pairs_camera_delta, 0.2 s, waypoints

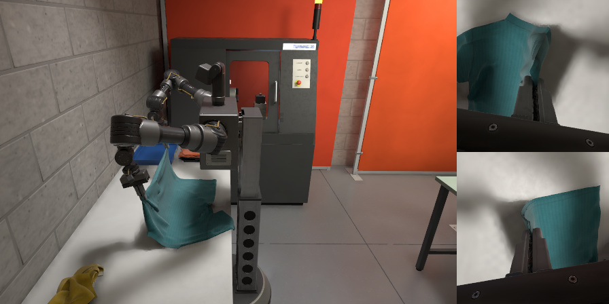R -380 -32 1893, 26 89 38, 97 -25 -9, 2. L -374 199 1347, 26 89 38, -96 25 9, 4. Base. Camera 934, 1 -92 -39

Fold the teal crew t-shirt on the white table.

R: position x=-19 y=+14 z=+6 rotation rx=+0.0 ry=+0.0 rz=+0.0 grip=-2 | L: position x=-21 y=+14 z=+6 grip=+1 | base forward=+0 left=+0 turn_left=+0.0
